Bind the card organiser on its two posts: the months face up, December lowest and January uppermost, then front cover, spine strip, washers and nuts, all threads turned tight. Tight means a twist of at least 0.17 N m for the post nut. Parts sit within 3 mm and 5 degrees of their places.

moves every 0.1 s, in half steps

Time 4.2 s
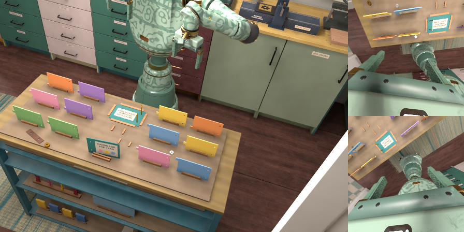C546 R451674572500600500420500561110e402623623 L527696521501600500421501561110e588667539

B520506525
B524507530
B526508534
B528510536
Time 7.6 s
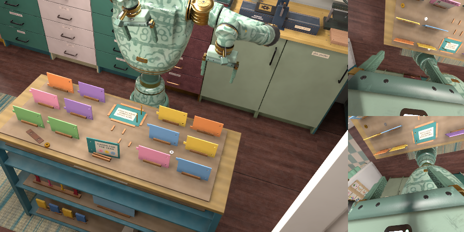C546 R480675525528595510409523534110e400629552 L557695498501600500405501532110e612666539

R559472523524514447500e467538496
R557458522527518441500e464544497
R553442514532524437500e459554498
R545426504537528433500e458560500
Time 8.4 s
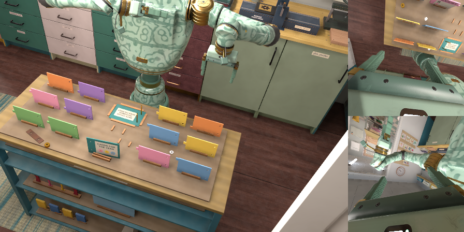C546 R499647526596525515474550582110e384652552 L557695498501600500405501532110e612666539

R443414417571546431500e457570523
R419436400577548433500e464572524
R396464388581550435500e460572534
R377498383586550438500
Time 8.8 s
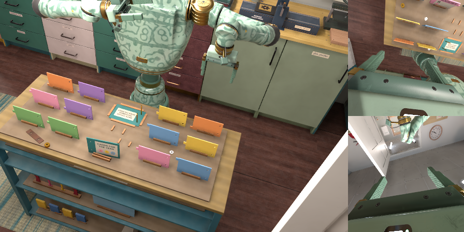C546 R482629504592473473526490596110e375667558 L557695498501600500405501532110e612666539

R365536388590548443500
R359574400590548446500e469564546
R359608419593548449500e472562549
R364638441594546455500e474554552
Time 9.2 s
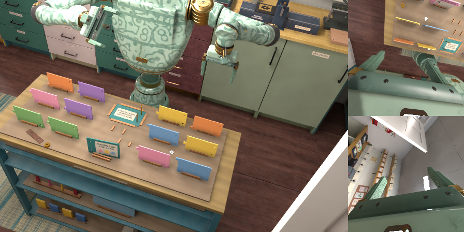C546 R452644482562478424535422552110e368681569 L557695498501600500405501532110e612666539

R373658470593544461500e474546557
R373678499592544466500e474544564
R372692528590544469500e477544571
R372696557588546472500e478540576
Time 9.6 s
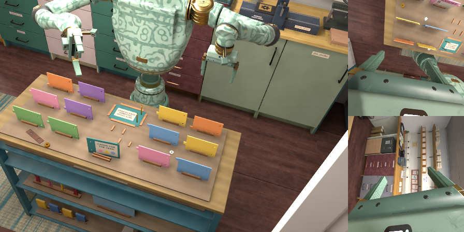C546 R424681480533525409516403479110e362692583 L557695498501600500405501532110e612666539

R384688583584544479500e481530575
R398672606582540485500e484520575
R414650623577536489500e487512570
R426628633572530493500e488506565
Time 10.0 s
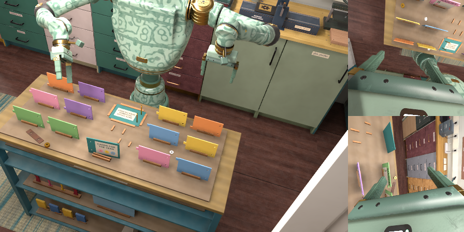C546 R402717502515572432490432427110e359697600 L557695498501600500405501532110e612666539

R439604632565526498500e490500557
R447584630558522501500e492494551
R454566622553518502500e493492545
R462550610547514504500e495490539
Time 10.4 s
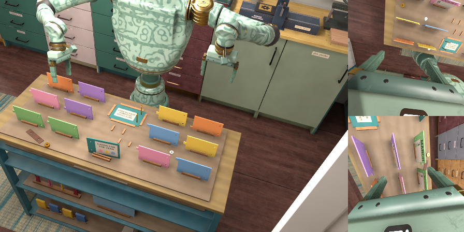C546 R391734526507592462477465409110e357697613 L557695498501600500405501532110e612666539

R467536598542510505500e494488532
R473526585535508505500e496488526
R478518569527506505500e496490521
R482512555521504504500e497488517
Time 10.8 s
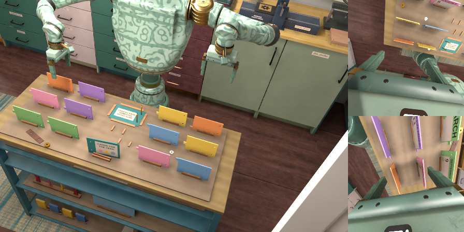C546 R384741548502600491470492405110e356695619 L557695498501600500405501532110e612666539

R488508542517502503500e498490511
R493506526511500502500e499494506
R495504511506500501500
hold
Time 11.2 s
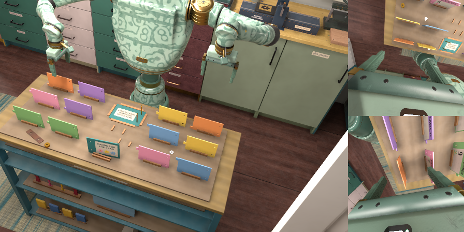C546 R382742554500600499470500405110e356694621 L557695498501600500405501532110e612666539

hold
hold
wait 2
R502504501
hold
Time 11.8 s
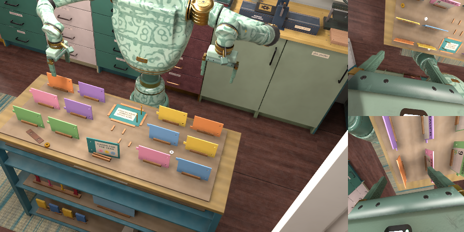C546 R382742554500600500470500405110e356694621 L557695498501600500405501532110e612666539

hold
hold
L499510502500506500500
L496518502500514500500
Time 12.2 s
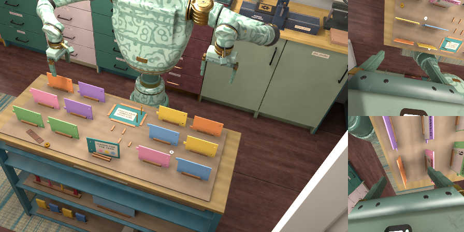C546 R382742554500600500470500405110e356694621 L557696498501600500406501535110e612666539

L493530503500526500500
L491542504500538500500
L487556506500550500500
L482566506500560500500
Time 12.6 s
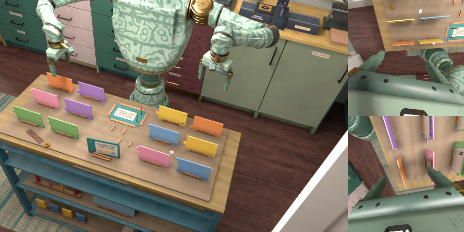C546 R382742554500600500470500405110e356694621 L554706499501600500422501563110e612668540

L480574506500568500500
L480578506500574500500
L480580506499576502500
L479580508501576503500
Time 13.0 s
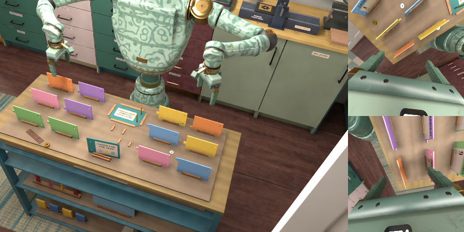C546 R382742554500600500470500405110e356694621 L550721500501600500460500592110e611673539

L480578509500574500500
L482572506500568500500
L482562506500558500500
L487552506499548502500
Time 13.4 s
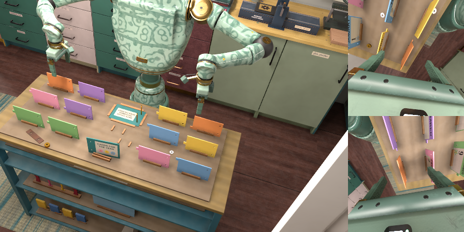C546 R382742554500600500470500405110e356694621 L545738502501600500515500599110e609681537

L491538504499536502500
L493526503500524500500
L496514502500514500500
L500506500
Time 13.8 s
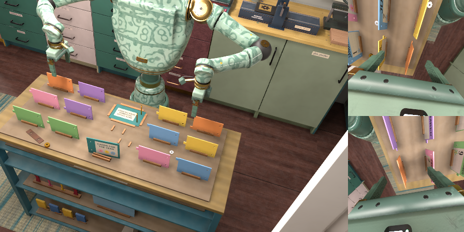C546 R382742554500600500470500405110e356694621 L544743502500600500531500595110e608684537

hold
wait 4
L502504501
hold
hold
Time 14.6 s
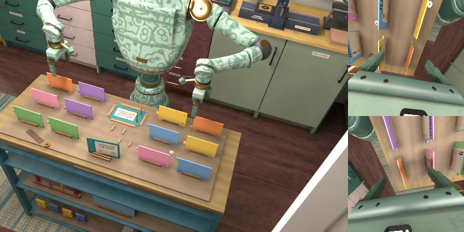C546 R382742554500600500470500405110e356694621 L544743502500600500531500595110e608684537

hold
L518520504496500488460
L540540508494500480460
L553556514496500491460
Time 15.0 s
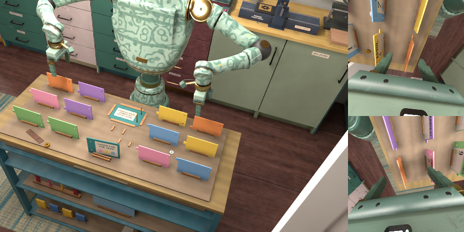C546 R382743554500600500470500405110e356694621 L550749503508600497531500595069e608684538

L555564518501500506466
L538548514504500512500
L519524507504500512500
L506508501502500508500
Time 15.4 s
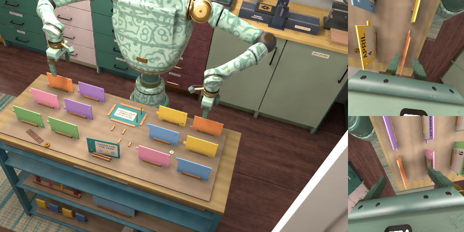C546 R382742554500600500470500405110e356694621 L557757506501600500531500595036e613679544

hold
hold
hold
L497514501
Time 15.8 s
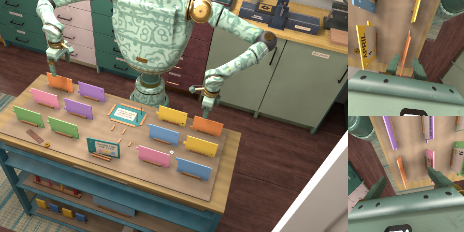C546 R382742554500600500470500405110e356694621 L557757506500600500531500595036e614678545

L494526501
L493538503
L494544501
L497538501
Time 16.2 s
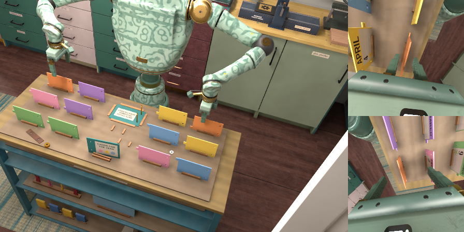C546 R382742554500600500470500405110e356694621 L556765506500600500531500595036e612683544

L499526502500500500464
hold
L500504500
hold
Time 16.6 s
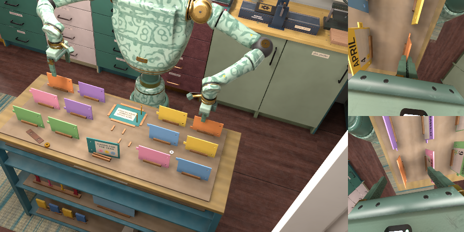C546 R382742554500600500470500405110e356694621 L556767506500600500531500595003e611685544

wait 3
R501502498
R507502493497500501500 L500500500
R523502479492500502500 L500492500
R538500462486500503500 L500478500
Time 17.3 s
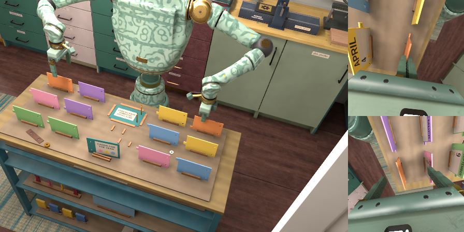C546 R385742552499600498470497405110e357696619 L556766506500600500531500595003e612684544

R557498446480500506500 L499450502
R575498433476498509500 L499426502
R589496426471494508500e544564426 L492414502503498499500
R603494423466488509500e559570421 L480412502507496500500
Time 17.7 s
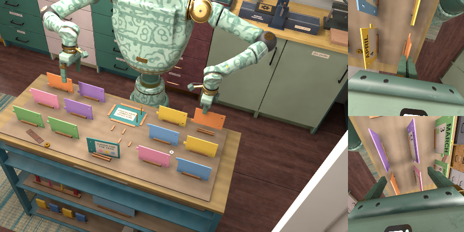C546 R397742540495598483471482406110e363707606 L555754506500600500531500595003e613677544

R615494425464482508500e568568425 L458428500513490501500
R621494431464476508500e576564434 L433452498520484503500
R626494442465468507500e577556449 L406480496527478503500
R627494455466464502500e571546462 L383500495533474504500
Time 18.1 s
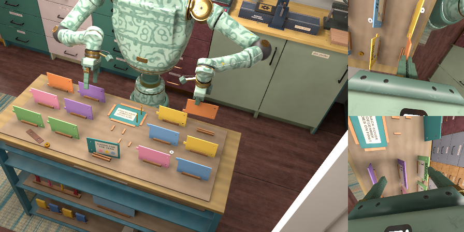C546 R426740523495589454491454412110e380722591 L541740506498599514519486597003e605686534

R620494466469460500500e556534474 L365508494537470504500
R613494478475458499500 L353510493540466504500
R601496490482460496500 L346508494540464504500
R588498498488460497500 L342508493542464505500
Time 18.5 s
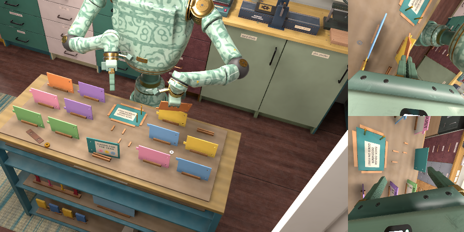C546 R451738517511578439514438423110e390727586 L510741504490590542496457590003e580697516

R566500504492462497500 L346508494541464507500e374528459
R546504505497468498500 L354508492536466506500e381526475
R528512501501476498500 L370506492533470504500e393518487
R516516493501482498500 L387506493530472505500
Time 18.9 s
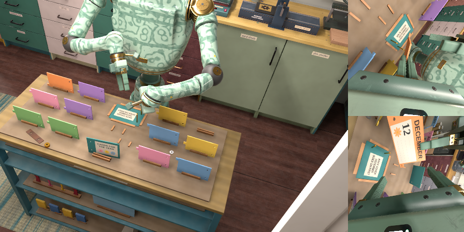C546 R462738517526576441531435430110e391726583 L478742503475574562478433571003e553702509

R510522487500488500500 L410506493523476505500
R511528483 L435506495515484502500
R510524485 L464504497509490501500
R506518490 L487504499
